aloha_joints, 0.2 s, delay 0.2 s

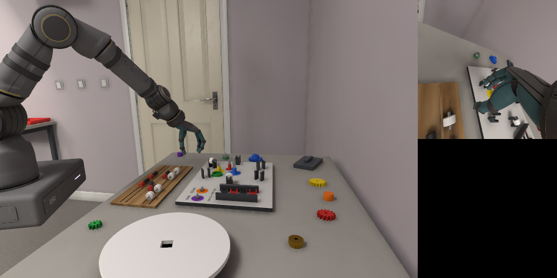R joints 2 33 30 105 -63 17 56, 526 211 87, 0 1 -100, 94 34 0, 41, tips 13 12 105, 20 67 106, 5 64 106. Torso joints 582. Base. Camera 502 -658 319, 10 97 -22, 99 -11 -5
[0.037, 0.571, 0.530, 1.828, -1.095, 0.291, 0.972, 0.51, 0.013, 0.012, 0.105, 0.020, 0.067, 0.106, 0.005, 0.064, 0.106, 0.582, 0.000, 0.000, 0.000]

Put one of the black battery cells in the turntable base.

[-0.321, 0.378, 0.291, 2.128, -1.395, 0.476, 1.874, 0.38, 0.013, 0.019, 0.104, 0.020, 0.059, 0.105, 0.005, 0.060, 0.106, 0.581, 0.000, 0.000, 0.000]
